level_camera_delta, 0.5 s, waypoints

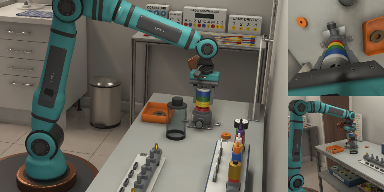R 254 669 1803, 0 100 0, -97 0 25, 55. Camera 767, 1 34 94, 100 -2 0

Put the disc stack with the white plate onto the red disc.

R499508500500500500515
